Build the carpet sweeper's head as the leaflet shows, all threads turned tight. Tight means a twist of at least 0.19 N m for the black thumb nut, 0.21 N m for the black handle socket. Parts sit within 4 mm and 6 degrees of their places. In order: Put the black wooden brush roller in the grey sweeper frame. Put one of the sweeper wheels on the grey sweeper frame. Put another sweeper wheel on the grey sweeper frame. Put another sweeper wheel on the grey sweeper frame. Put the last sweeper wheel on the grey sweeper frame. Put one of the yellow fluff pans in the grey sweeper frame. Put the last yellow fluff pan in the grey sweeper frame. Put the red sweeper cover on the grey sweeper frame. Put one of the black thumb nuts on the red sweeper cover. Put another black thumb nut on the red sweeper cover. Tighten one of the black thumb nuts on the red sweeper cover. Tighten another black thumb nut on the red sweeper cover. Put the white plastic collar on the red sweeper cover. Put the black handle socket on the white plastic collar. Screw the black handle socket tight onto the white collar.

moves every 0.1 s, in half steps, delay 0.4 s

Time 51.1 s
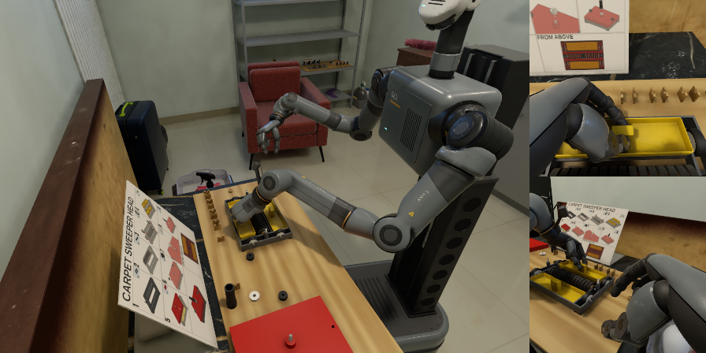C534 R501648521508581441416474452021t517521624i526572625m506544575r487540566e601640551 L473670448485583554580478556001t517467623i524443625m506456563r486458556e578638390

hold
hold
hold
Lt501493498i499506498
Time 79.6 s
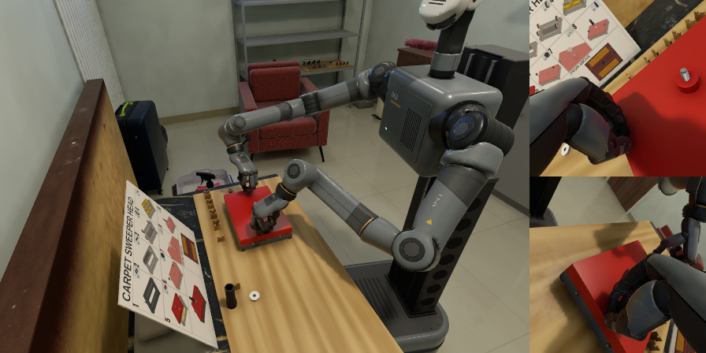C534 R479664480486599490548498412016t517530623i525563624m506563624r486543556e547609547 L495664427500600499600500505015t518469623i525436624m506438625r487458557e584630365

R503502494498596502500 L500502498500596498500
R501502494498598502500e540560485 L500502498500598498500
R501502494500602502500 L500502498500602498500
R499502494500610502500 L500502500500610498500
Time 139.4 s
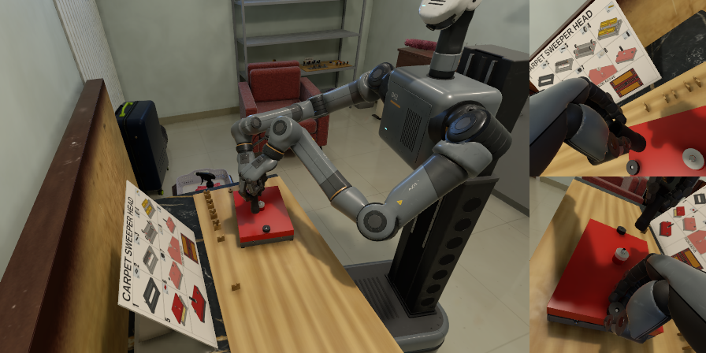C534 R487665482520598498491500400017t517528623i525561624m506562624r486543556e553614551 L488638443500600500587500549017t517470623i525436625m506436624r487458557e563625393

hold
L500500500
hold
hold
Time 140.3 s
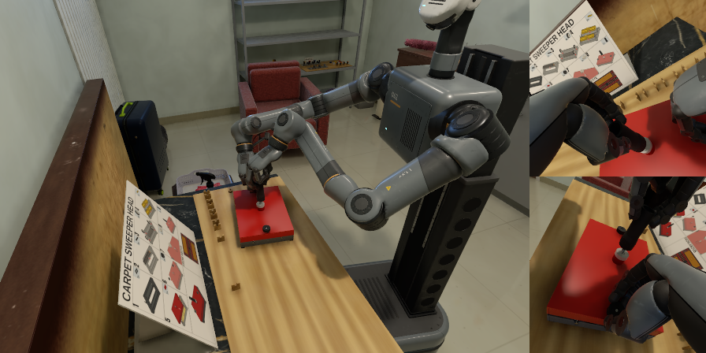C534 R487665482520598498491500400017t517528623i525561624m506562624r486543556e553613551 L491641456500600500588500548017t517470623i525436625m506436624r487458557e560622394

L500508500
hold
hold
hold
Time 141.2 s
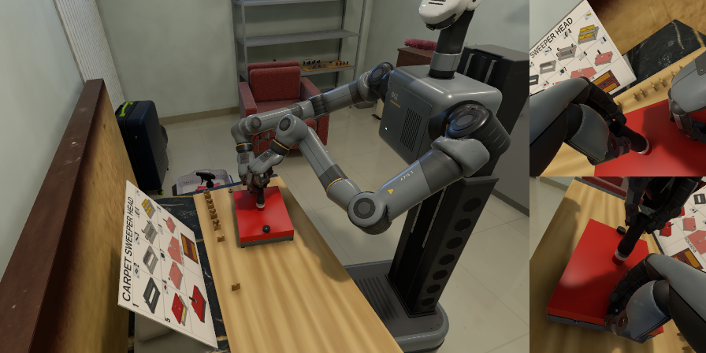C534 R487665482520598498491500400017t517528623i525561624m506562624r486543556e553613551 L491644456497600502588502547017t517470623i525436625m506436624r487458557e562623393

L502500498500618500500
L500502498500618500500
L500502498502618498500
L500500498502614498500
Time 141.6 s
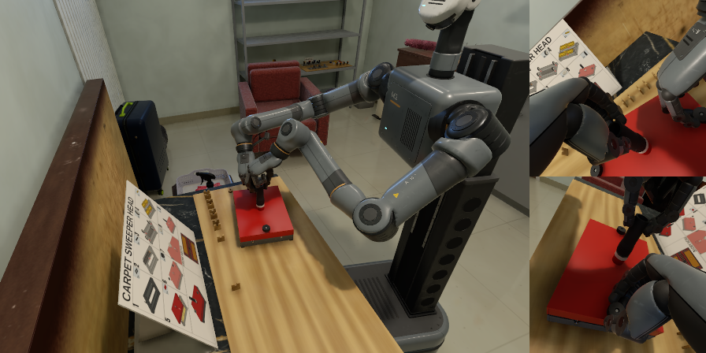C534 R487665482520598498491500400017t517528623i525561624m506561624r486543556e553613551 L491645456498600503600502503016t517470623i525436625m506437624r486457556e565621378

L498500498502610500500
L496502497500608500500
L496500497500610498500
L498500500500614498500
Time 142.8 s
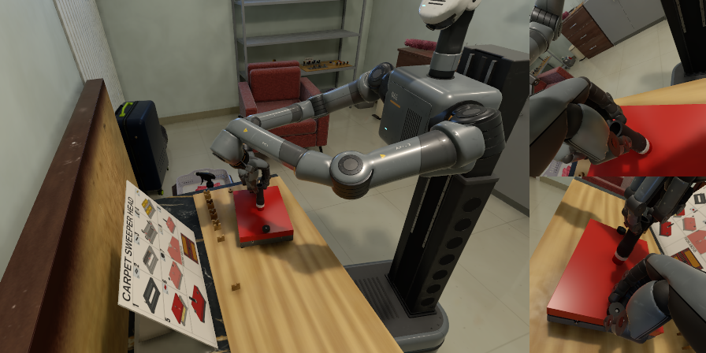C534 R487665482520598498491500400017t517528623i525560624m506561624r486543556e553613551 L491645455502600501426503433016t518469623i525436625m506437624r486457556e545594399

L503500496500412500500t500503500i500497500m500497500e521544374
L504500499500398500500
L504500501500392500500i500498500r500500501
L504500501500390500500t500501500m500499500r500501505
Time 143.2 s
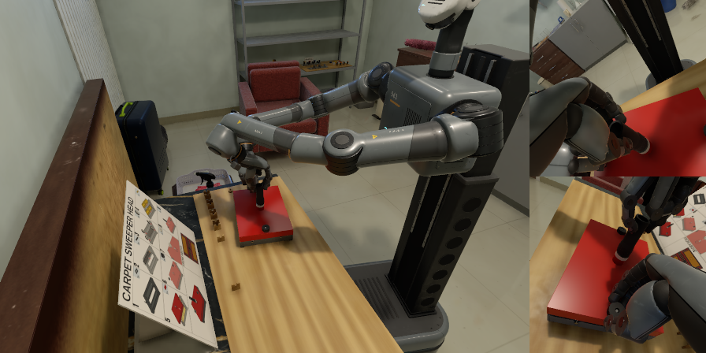C534 R487665482520598498491500400017t517528623i525560624m506561624r486543556e553613551 L491645456502600500415502447020t518472624i525434625m506435624r486457556e544590406

L504500501500392502500t499501500
L504500503500394502500r500501505
L501498504502396502500r500501505e541532459
L501498504502396502500r500501505
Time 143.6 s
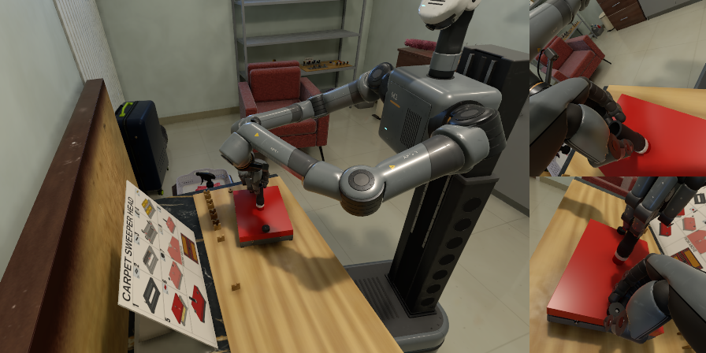C534 R487665482521598498491500400017t517527623i525560624m506561624r486543556e553613551 L491645455502600500481501402026t518474624i525431625m506432624r486457557e553601375

L501500504500394500500r500501504
L499500504500392500500
L497498504498390502500
L498498502498390502500t500499500i500502499
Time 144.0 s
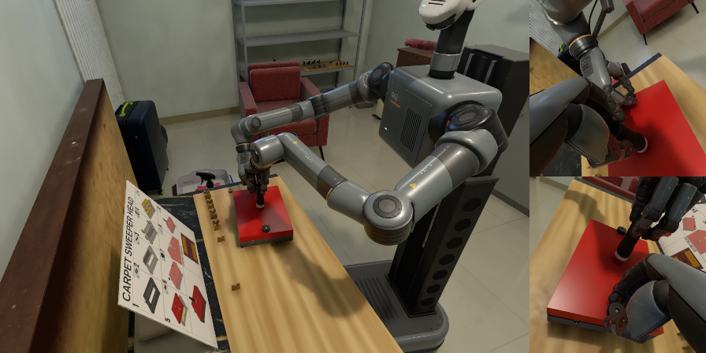C534 R487665482521598498491500400017t517527623i525560624m506561624r486543556e553613551 L492645455501600501547500412027t517475624i526431625m506432624r487458563e560605366

L496500501498388502500t500495500i499507499m500504500
L498500502498390500500i499506500
L500498502496418499500t500496500m500504500
L500498500496460501500i500498500m500499500
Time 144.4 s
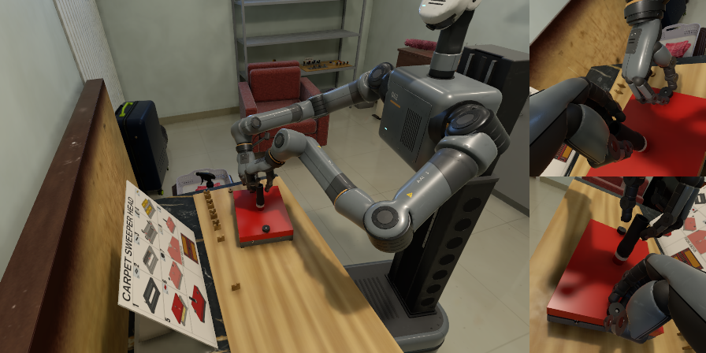C534 R487665482520598498491500400017t517527623i525560624m506561624r486543556e553613551 L492645456501600502598499481027t517475624i526431625m506432624r487459567e561616375

Lt500495499i500503499m500503499r500500499
Lt501489497i500506498m500506498r500500497
Lt501485495i499509497m500508497
L500500500500530500500i499508498r500500497e500490467
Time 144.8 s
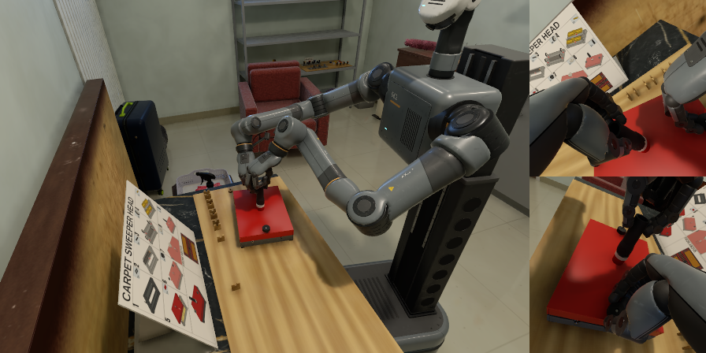C534 R487665482521598498491500400017t517527623i525560624m506561624r486543556e553613551 L491645456501600502591499542019t517471624i525436625m506434625r487459567e559619389

L500500498500578500500t501486496i499508498m500508497r500500497
L501498496500608500500r500500497
L501498496500616500500r500500497
L501500496500618500500e515460421
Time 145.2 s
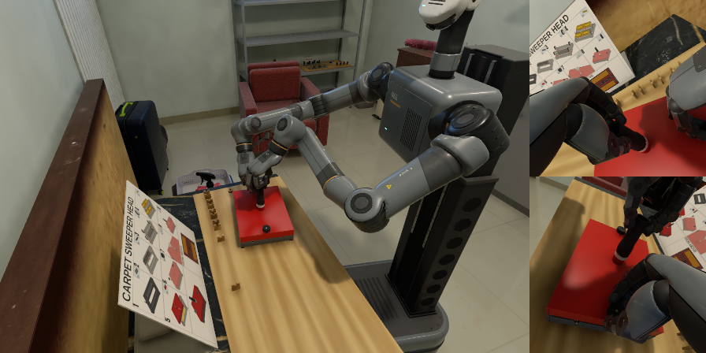C534 R487665482520598498491500400017t517528623i525560624m506561624r486543556e553613551 L491645456500600501588500547017t517469623i525437624m506435624r487459564e558619391

L500500498502620500500m500507498r500499497
L498498498502614498500
L498498498502608498500
L496500497502606500500r500499498
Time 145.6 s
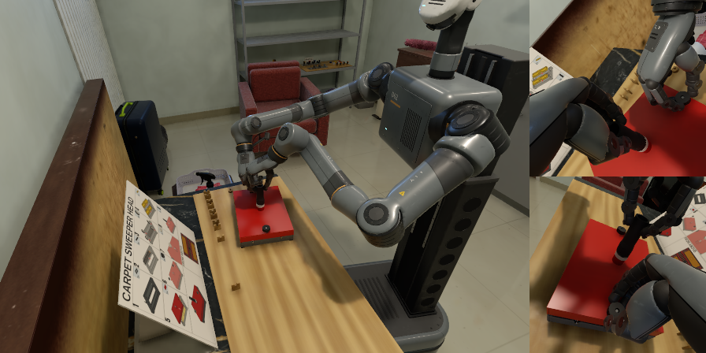C534 R487665482520598498491500400017t517528623i525560624m506561624r486543556e553613551 L492645456500600499595500469016t518470623i525437624m506436624r487459560e562612370

L496500497502606500500
L496500499502608500500
L498500502500612498500
L498500502500616498500
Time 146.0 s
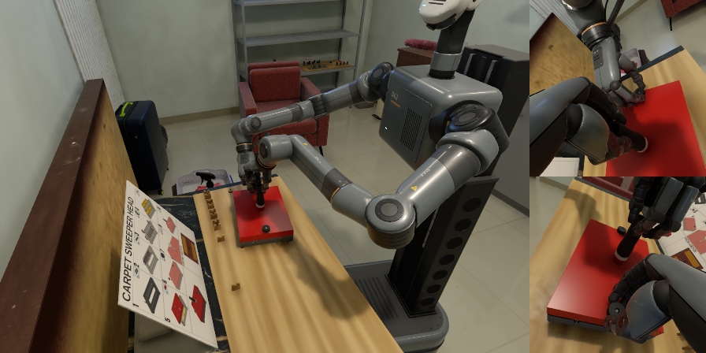C534 R487665482520598498491500400017t517528623i525560624m506561624r486543556e553613551 L492645455500600499541499409016t518470623i525437624m506436624r487458558e558602367

L498498502500620500500
L499498504500614500500t499490497i500505498m500505498
L501500504500588498500t500497499i500501499m500501499e481450619
L502498502500546498500t500501500i500499500m500499500
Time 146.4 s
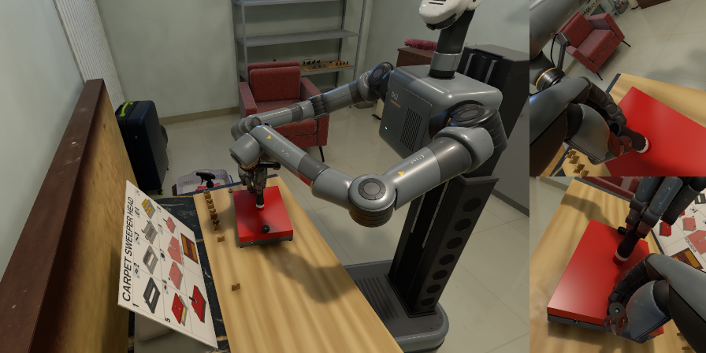C534 R487665482520598498491500400017t517528623i525560624m506561624r486543556e553613551 L491645455499600500463500407016t518469623i525437624m506436624r486458556e549596385

L502498502500478500500t500501500i500498500m500498500
L502500502498422500500t500501500i500498500m500498500
L502500498500396500500t499501500i500498500m500497500
L502500498500392500500t500502499i500497500m500497500
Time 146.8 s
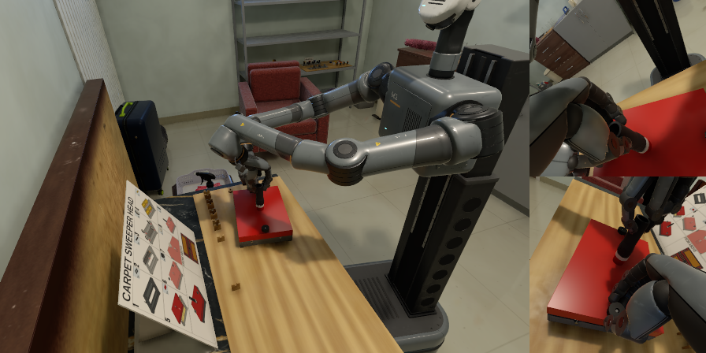C534 R487665482520598498491500400017t517528623i525560624m506561624r486543556e553613551 L491646455500600501411500454018t518471623i525437624m506436624r486458556e544588406

L502500500502390500500t500502500
L502498502502392500500i500498500r500501502e546514401
L502500500502396500500t499501500r500501505
L504502503502400500500r500502508e541530449
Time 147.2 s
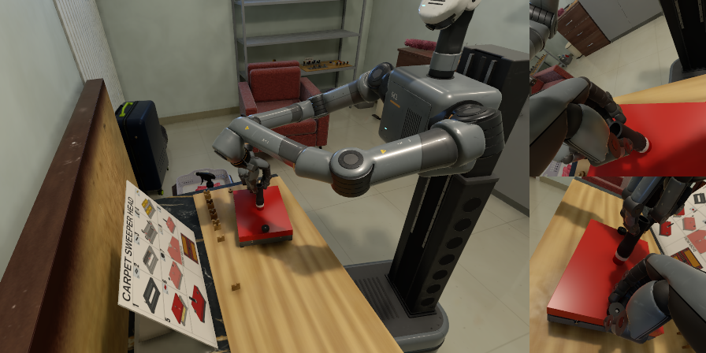C534 R487665482521598498491500400017t517527623i525560624m506561623r486543556e553613551 L491646455499600500449499414022t518473624i525434624m506433624r486458556e549595383

L503500505502400500500e540558475
L500498502500396500500r500501505
L498498502500394502500r500500503
L500500502500392502500
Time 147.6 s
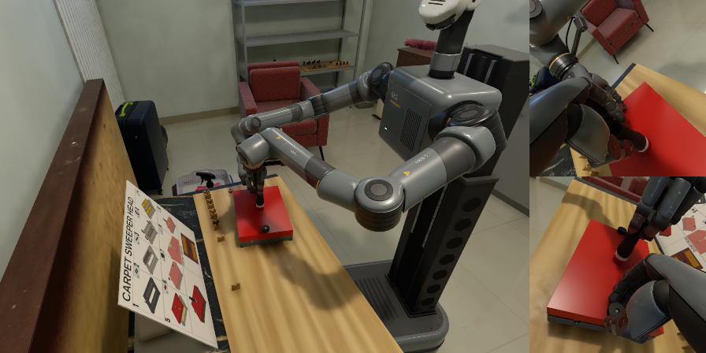C534 R487665482521598498491500400017t517527623i525560624m506561624r486543556e553613551 L491645455500600499525499403026t517475623i525432624m506431624r487459560e558599366

L500502502500390502500
L498500502498390502500m500501500
L498500502498390502500t500496500i500504500m500504500
L498500502498394502500
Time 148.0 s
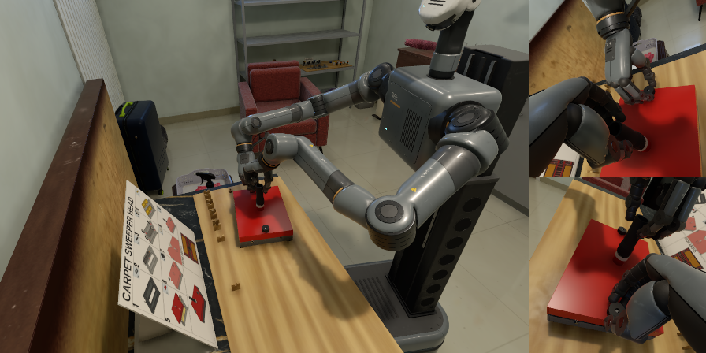C534 R487665482521598498491500400017t517527623i525560624m506561624r486543556e553614551 L492645456501600501585500448026t517475623i525432624m506431624r487460566e562610368

L500500502498428500500i500504500m500505500
L502500500496470499500t500497500i500504500m500505500
Lt500502500i500499500m500501500
Lt500496499i500502499m500502498
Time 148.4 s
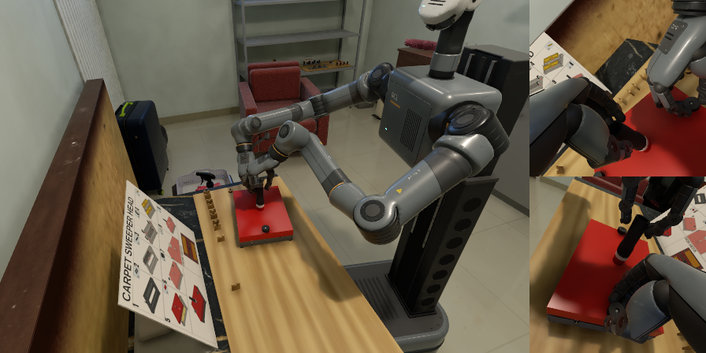C534 R487665482520598498491500400017t517527623i525560624m506561624r486543556e553614551 L491645456500600502597499526023t517473623i525434624m506434624r487460566e558617385

Lt501490497i500504498m500505497r500500497
L500500500500502500500t501487496i499506498m500506497
L498500500500538500500t501492498i500504499m500505499r500500497e504488460
L498500498500586500500i500504499r500500497
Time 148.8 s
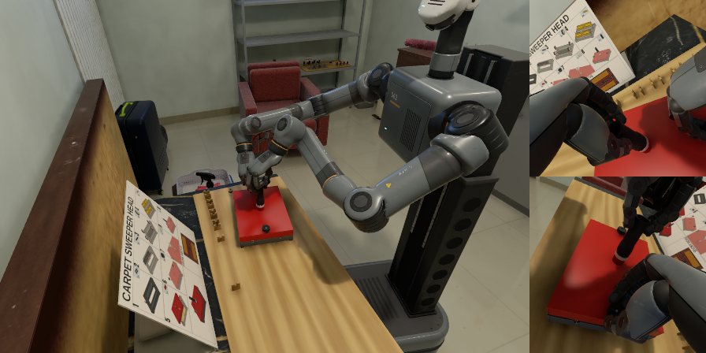C534 R487665482520598498491500400017t517527623i525560624m506561624r486543556e553614551 L491645456500600501588500547020t517472623i525435625m506435625r487460566e558617390

L501500496500612500500t501491498i500504499m500504499r500500497
L500500498500618500500t500489497i500505499m500504498r500500497
L500500498500618500500t500488497i500506499m500505498r500500497
L500500498502614500500t499488497
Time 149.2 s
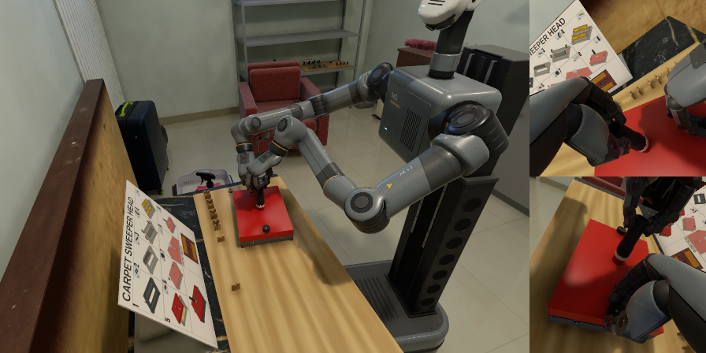C534 R487665482520598498491500400017t517527623i525560624m506561624r486543556e553613551 L491645456500600500596500528017t517470623i525436624m506437624r487460563e559615381

L500500500502610498500t499487496i499507498m500506498r500499498
L500500500502606498500r500499498
L498500500502604500500
L498500500502604500500
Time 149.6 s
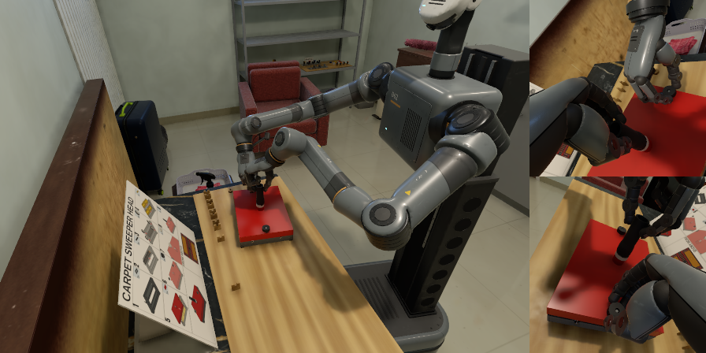C534 R487665482520598498491500400017t517527623i525560624m506561624r486543556e553613551 L491645456500600499589499455017t518470623i525436624m506437624r487460560e562610369

L498500500500606498500r500499499
L498500502500610498500
L498500502500616500500
L500500502500620500500
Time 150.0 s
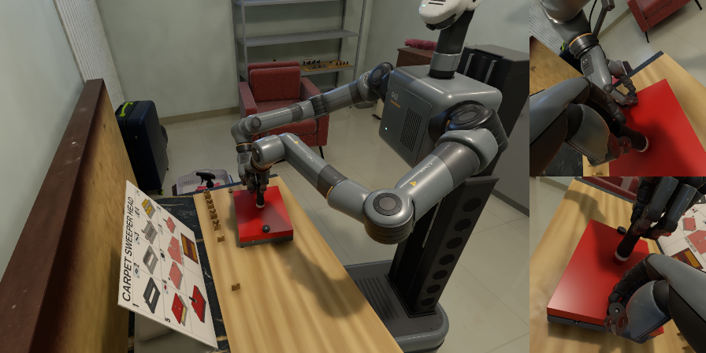C534 R487665482520598498491500400017t517527623i525560624m506561624r486543556e553614551 L491645455499600500522500402016t517470623i525436624m506437624r487459557e556600369

L500500502500614498500t500491498i500505499m500504499
L502498502500586498500t500497500i500501500m500501500
L504498503500546500500t500501500i500499500m500499500e492472564
L502500502498480500500t500501500i500498500m500498500
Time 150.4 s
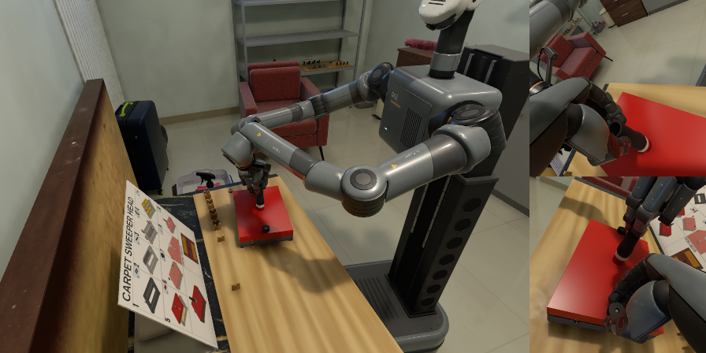C534 R487665482520598498491500400017t517527623i525560624m506561624r486543556e553613551 L491646455499600500443500418016t517469623i525436624m506437624r486458556e546594392

L502500500498422500500t500501500i500498500m500498500e510522396
L503500496500396500500i500498500m500498500
L503500496502392500500
L502500500502390500500m500498500r500501502e543520384
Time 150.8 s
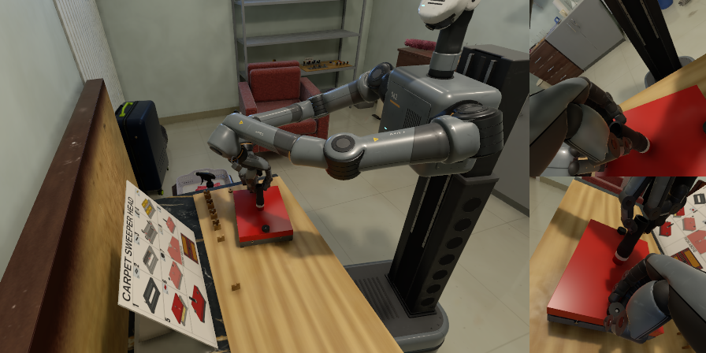C534 R487665482520598498491500400017t517527623i525560624m506561624r486543556e553613551 L491646456500600501411500454019t518472623i525435624m506436624r486458556e544589404

L502500502502392500500
L502500500502396500500t500501500r500501503
L504500503502400500500t499502500i500499500m500499500r500501505e541530447
L504500503502400500500r500501505e538554473
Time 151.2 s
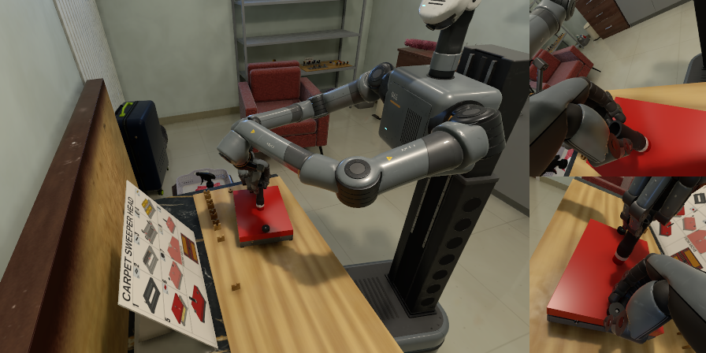C534 R487665482520598498491500400017t517527623i525560624m506561623r486543556e553613551 L491646455499600500458499409022t518472623i525433624m506434624r486458556e548594383

L501498504502400500500r500500504
L499498504500398502500t500501500r500500503
L500500502498394502500r500500503
L498500502500392502500
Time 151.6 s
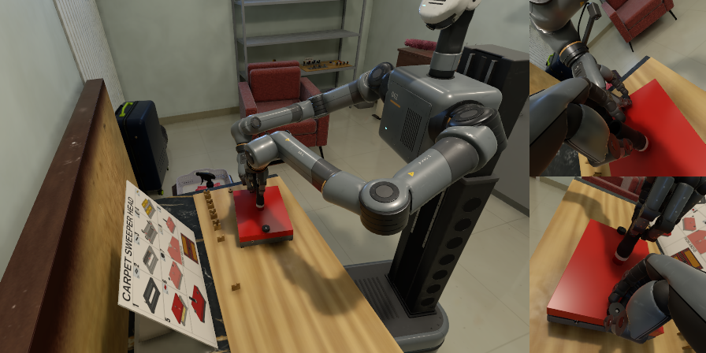C534 R487665482520598498491500400017t517527623i525560624m506561623r486543556e553613551 L492646455501600500542500409024t517473623i525432624m506432624r487460561e559601365

L498500502500390502500t500499500m500501500r500500502
L498500502498390502500t500496500i500504500m500505500
L498498502498392502500
L500498502498422502500t500496500i500504500m500505500
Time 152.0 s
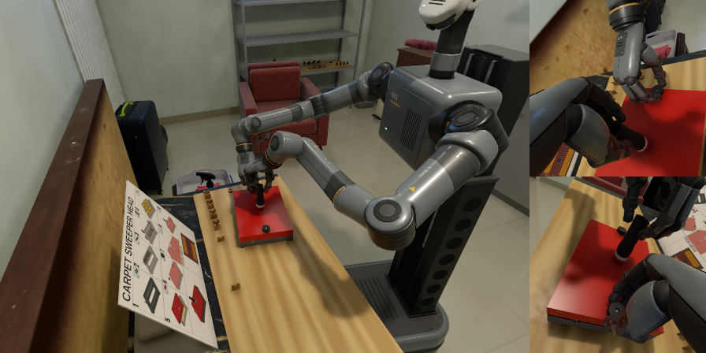C534 R487665482520598498491500400017t517527623i525560624m506561624r486543556e553613551 L492645456501600501593499464026t517474623i525432624m506432624r487460565e561610370

L500498500496466499500t500501500i500504500m500499500
Lt500499500i500501500m500502499
Lt501493498i500502499m500505498r500500498
L502500500500500500500t501489497i500503499m500506498r500500497
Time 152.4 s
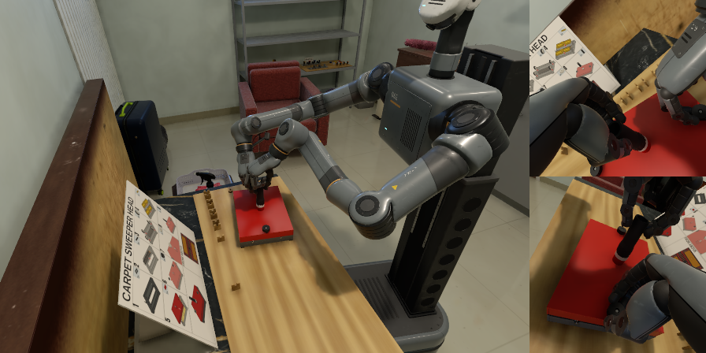C534 R487665482520598498491500400017t517527623i525560624m506561624r486543556e553613551 L491646456500600502592499540020t517472623i525435624m506435625r487460567e557616388

Lt501491498m500504499
L500500500500514500500t501491498i500504499m500505498r500500497
L500500500500558500500t501490498i500505499r500500497e507486442
L500500498500598500500m500506498r500500497
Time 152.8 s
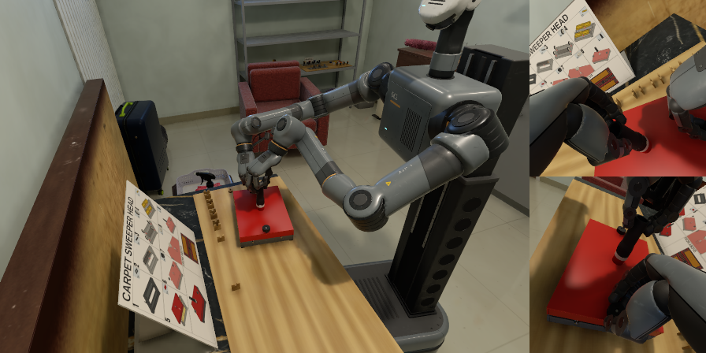C534 R487665482520598498491500400017t517527623i525560624m506561624r486543556e553613551 L491645456500600501588499547019t517471623i525436625m506436624r487460566e557616389

L501500496500614500500r500500497
L500500498500618500500t501488496i500506498r500500497e520462418
L500500498502616500500t500486496i499507498m500506498
L500500498502612500500t500485496m500507498r500499498
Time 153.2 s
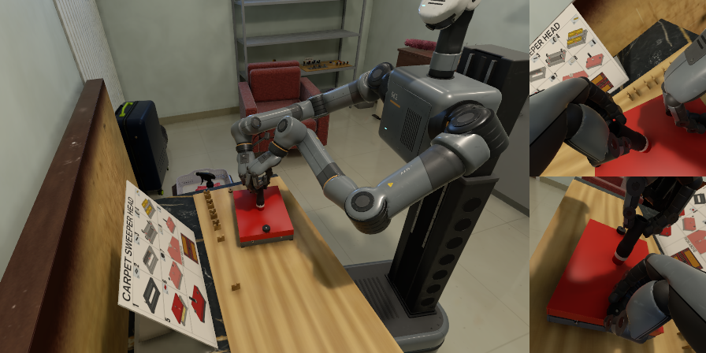C534 R487665482520598498491500400017t517527623i525560624m506561624r486543556e553614551 L491646456501600500598499520017t517470623i525436625m506437624r487460562e558613379

L500500498502606500500t500486496r500499498
L498500498502600498500m500507497
L498500500500600498500r500499499
L498500500500602498500
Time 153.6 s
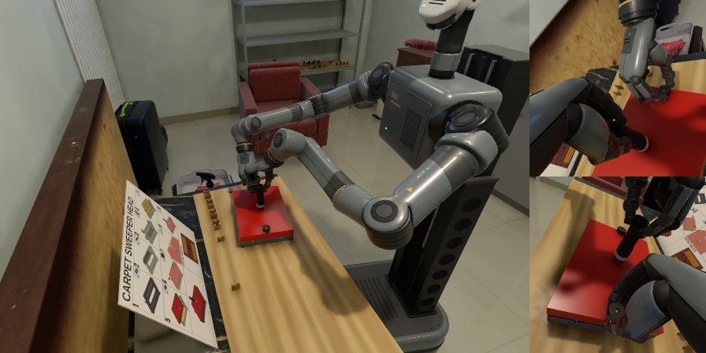C534 R487665482520598498491500400017t517527623i525560624m506561624r486543556e553613551 L492646456500600499579500439016t517470623i525437624m506437624r487460559e561604365

L498500500500606498500
L498500500500612498500
L498500502500618500500
L500500502500620500500
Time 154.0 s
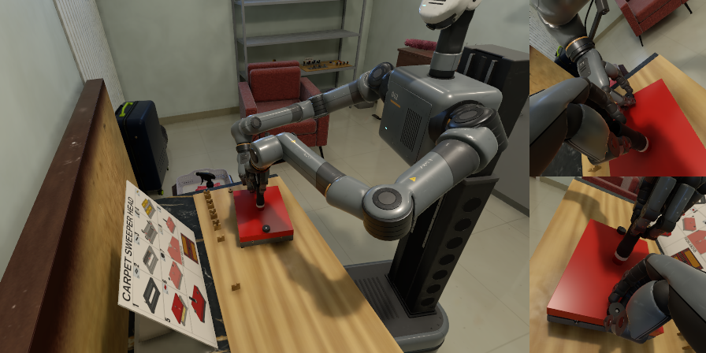C534 R487665482520598498491500400017t517527623i525560624m506561624r486543556e553613551 L491646455499600499516499401016t517469623i525436625m506437624r487458557e555597370

L502500502500606498500t500492498i500504499m500504499
L502500502498578498500t500499500i500501500m500501500
L502500502498528500500t500501500i500499500m500499500
L502500500498460500500t500501500i500498500m500498500
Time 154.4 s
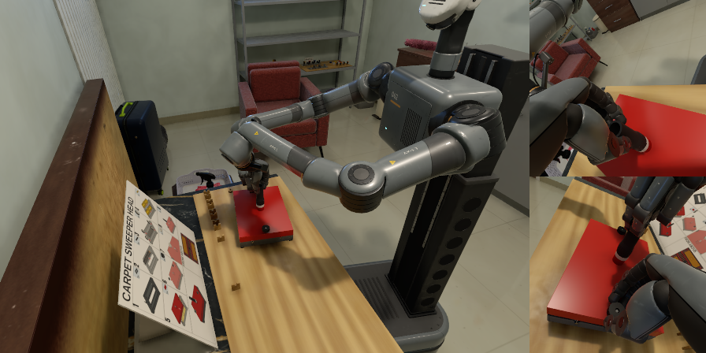C534 R487665482520598498491500400017t517527623i525560624m506561624r486543556e553613551 L491646455499600501438500422016t517469623i525436625m506437624r487458557e545592394

L502500498500410500500t499501500i500497500m500497500e513532380
L503500496500392500500t500502500i500497500m500497500
L504500499500390498500i500497500m500497500
L504500503502390498500i500499500
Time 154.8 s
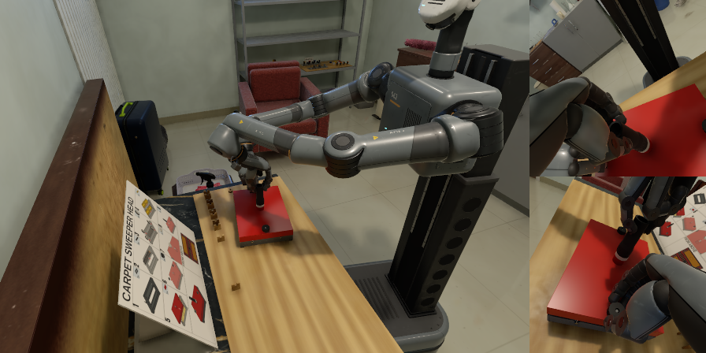C534 R487665482520598498491500400017t517527623i525560624m506561624r486543556e553613551 L491646456499600501413500451019t518472624i525435625m506436625r487458557e544590402

L502500502502392500500t500501500r500501505e545512407
L502500500500396500500
L504500503502400500500r500501505e543544459
L504500503502400500500t499501500r500501505e543576486
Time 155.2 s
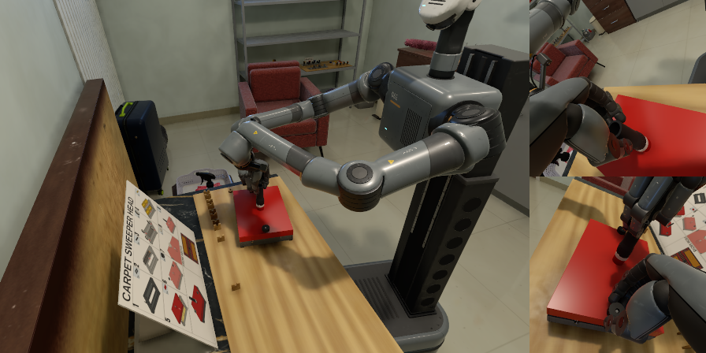C534 R487665482521598498491500400017t517527623i525560624m506561623r486543556e553613551 L491646455500600499473499404025t517474624i525432625m506433625r487458557e552597376

L502500502502396500500r500501505
L500500502500392502500
L498500502498390502500
L497500504500390502500
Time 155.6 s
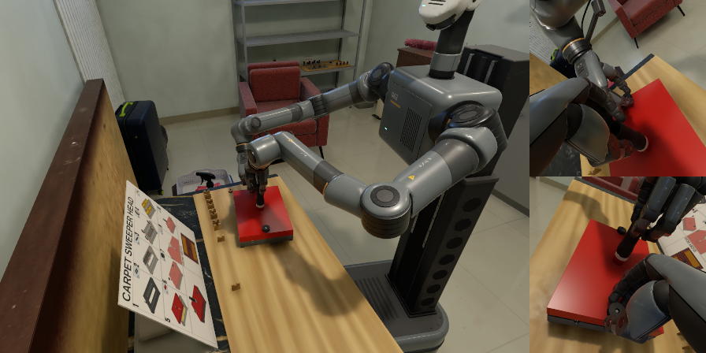C534 R487665482521598498491500400017t517527623i525560624m506561624r486543556e553613551 L492646456500600499539499408025t517474624i525432625m506432625r487459562e558601366

L498498502500390502500t500496500i500504500m500503500
L498500502498390502500t500495500i499505500m500505500
L498500502498400500500t500495500i499506500m500505500
L502500500498438500500t500498500i500500499m500505500
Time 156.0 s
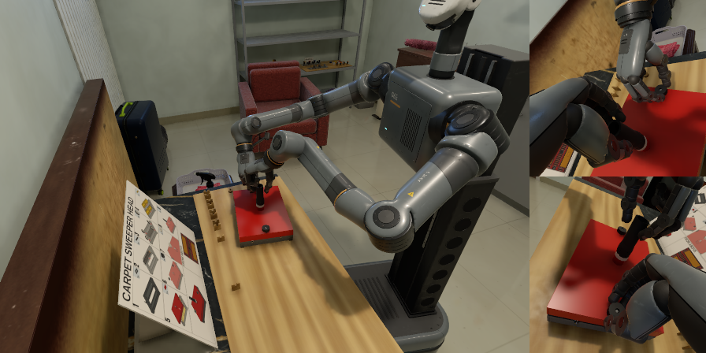C534 R487665482520598498491500400017t517527623i525560624m506561624r486543556e553614551 L492646456501600501596499471026t517475624i525432625m506432625r487460566e562615374

Lt501496499i500502499m500502499
L502500498t501490497i500505498m500505497r500500498
Lt502485495i499509498m500508496r500500497
L500500500498510500500
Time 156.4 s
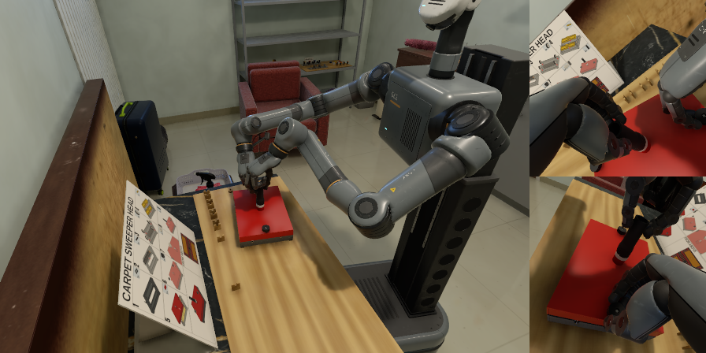C534 R487665482521598498491500400017t517527623i525560624m506561624r486543556e553614551 L491646456501600502590499543019t516471624i525436625m506435625r487460567e559619390

L500498498498552500500i499509498r500500497e506488448
L500498498500594500500t501487496r500500497
L500500498500614500500r500500497
L500500498502618500500e517466414
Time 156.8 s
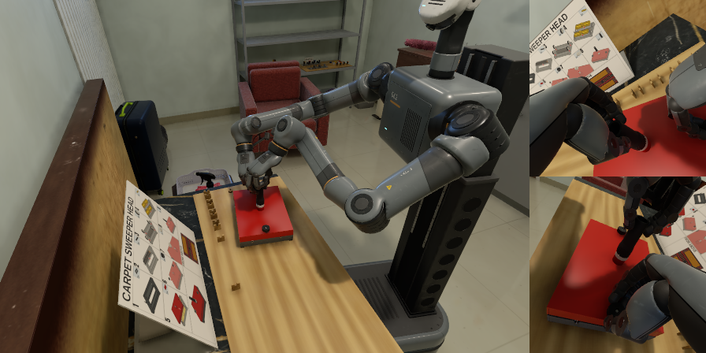C534 R487665482520598498491500400017t517527623i525560624m506561624r486543556e553614551 L491646456500600501589499546016t517469623i525436624m506436624r487460564e559619390

L500500498502620500500r500500497
L500500498502618500500
L500498498502610500500
L498500498502604500500r500499498
